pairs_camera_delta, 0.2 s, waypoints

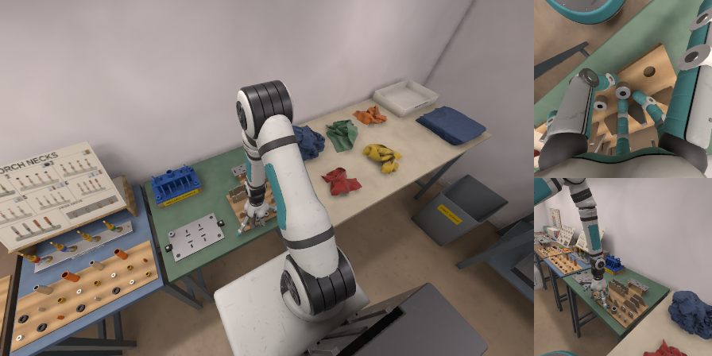R -44 186 1005, 0 61 79, -49 -69 53, 33, tips 0 -24 147, 113 -37 129, 14 20 146, -15 20 147, -113 -36 129. Base. Camera 1733, 0 -62 -79

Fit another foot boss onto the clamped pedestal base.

position x=+0 y=+0 z=+0 grip=-10 thumb thumb_x=+0 thumb_y=+6 thumb_z=+0 index index_x=+0 index_y=+0 index_z=+1 middle middle_x=-2 middle_y=-4 middle_z=+0 ring ring_x=+3 ring_y=-4 ring_z=+0 little little_x=+0 little_y=+0 little_z=+0 | base forward=+0 left=+0 turn_left=+0.0
